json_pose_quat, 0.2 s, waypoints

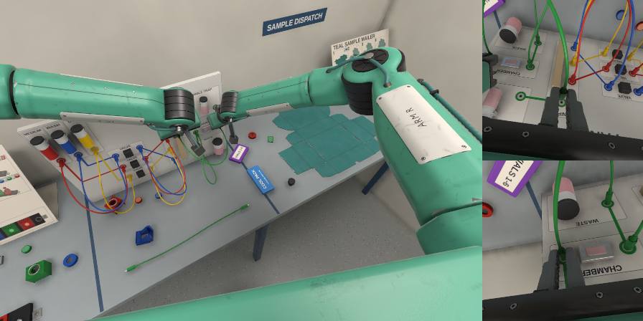R 785 -37 172, 55 20 -81, -34 94 0, 10. L 644 96 283, 53 19 -82, -33 94 0, 10. Base. Camera 126 -14 761, 62 -10 -78, -17 -99 0
{"right": {"position": [0.785, -0.037, 0.172], "rotation": [0.301, -0.162, 0.938, 0.053], "gripper": 0.010}, "left": {"position": [0.644, 0.096, 0.283], "rotation": [0.292, -0.162, 0.941, 0.051], "gripper": 0.010}, "base": [0.000, 0.000, 0.000]}

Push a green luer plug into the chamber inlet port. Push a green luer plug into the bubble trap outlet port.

{"right": {"position": [0.788, -0.038, 0.172], "rotation": [0.313, -0.161, 0.935, 0.054], "gripper": 0.000}, "left": {"position": [0.646, 0.097, 0.282], "rotation": [0.291, -0.162, 0.942, 0.050], "gripper": 0.000}, "base": [0.001, 0.000, 0.000]}
